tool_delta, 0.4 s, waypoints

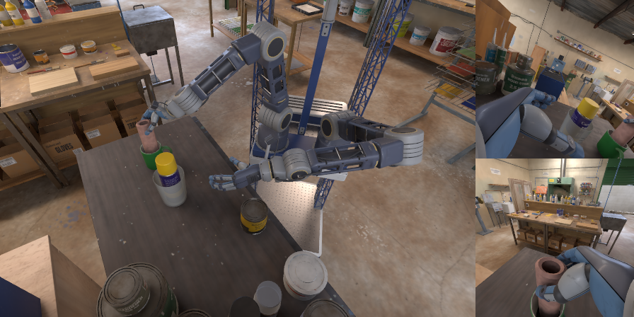R -333 618 732, -58 71 -40, -53 4 85, 39, tips 13 14 105, 17 65 105, 3 66 106, -10 63 102. L -44 596 515, -79 28 54, 57 1 82, 81, tips 13 11 103, 17 -86 105, 3 -90 105, -10 -90 103. Camera 803, 0 73 69, 100 0 0

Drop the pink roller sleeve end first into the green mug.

R501499491500500500541t499478499i500522499m500522499r500523500 L500500500t500500500i500496498m500500500r500500500
